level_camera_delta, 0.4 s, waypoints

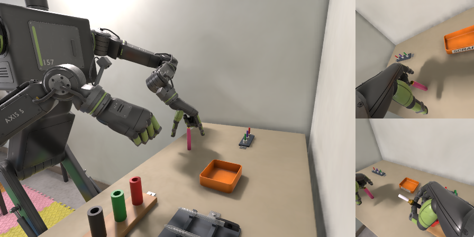R -85 183 481, 19 83 52, 94 1 -35, 0, tips 17 33 107, 19 52 107, 6 45 63, -10 43 56, -22 42 50. L 28 262 715, 0 100 -1, -100 0 -1, 67, tips 15 10 124, 15 -102 125, 6 -43 74, -10 -39 65, -22 -40 59. Base. Camera 1087, -1 27 96, 100 4 0

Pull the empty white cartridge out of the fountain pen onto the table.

R500500500500500500499t502511493i504481486m500499501r500499500l501500500 L501451495500500500470t499480490i501523482m499500499r500499501l501501501 B500501500
